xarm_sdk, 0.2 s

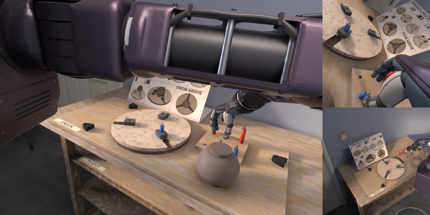R 374 -408 942, 1 1 -100, 83 56 1, 37, tips 12 14 105, 20 64 106, 5 64 105, -8 34 55, -18 33 50. Base. Camera -180 -327 1239, 90 18 -40, 21 -98 5
arm.set_servo_cartesian([374.3, -408.4, 941.6, 179.4, 0.0, 123.9])
arm.set_gripper_position(392)
arm.move_thumb(12.5, 14.1, 104.5)
arm.move_index(20.1, 63.9, 105.8)
arm.move_middle(5.3, 64.0, 105.1)
arm.move_ring(-8.4, 33.7, 55.2)
arm.move_little(-18.1, 32.5, 50.1)
base.move(0.0, 0.0, 0.0)

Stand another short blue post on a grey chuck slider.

arm.set_servo_cartesian([369.9, -453.4, 933.7, 179.6, 0.2, 112.9])
arm.move_thumb(12.6, 14.2, 104.5)
arm.move_index(20.0, 63.8, 105.9)
arm.move_middle(5.3, 64.1, 105.1)
arm.move_little(-17.8, 32.6, 50.2)
base.move(0.0, -0.1, 0.0)
